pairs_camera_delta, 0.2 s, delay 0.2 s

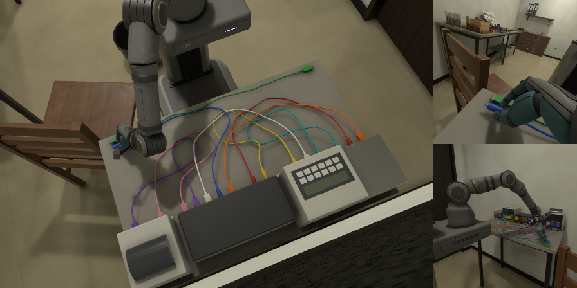R -302 -1 1030, -45 49 75, -37 -86 34, 1, tips 13 30 104, 13 50 105, 5 37 56. Base. Camera 974, -5 -35 -94

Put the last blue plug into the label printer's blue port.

position x=-12 y=-28 z=+4 rotation rx=+0.1 ry=-0.2 rz=-0.4 grip=-1 thumb thumb_x=+1 thumb_y=+4 thumb_z=-1 index index_x=+0 index_y=-3 index_z=-1 middle middle_x=+0 middle_y=+0 middle_z=+1 | base forward=+0 left=+0 turn_left=+0.0
